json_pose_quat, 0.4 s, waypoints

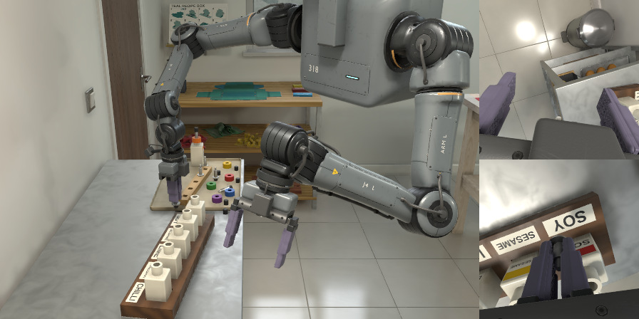R 356 -372 985, -1 0 -100, -81 -59 1, 11. L 490 220 1142, 33 1 -94, 50 -85 16, 94. Camera 967 874 1640, -52 -77 -36, -82 57 -1
{"right": {"position": [0.356, -0.372, 0.985], "rotation": [0.003, 0.891, -0.455, -0.004], "gripper": 0.011}, "left": {"position": [0.490, 0.220, 1.142], "rotation": [0.040, 0.948, 0.271, 0.163], "gripper": 0.094}}

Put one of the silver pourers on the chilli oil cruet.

{"right": {"position": [0.415, -0.303, 1.003], "rotation": [0.003, 0.946, -0.326, -0.002], "gripper": 0.000}, "left": {"rotation": [0.041, 0.948, 0.271, 0.163]}}
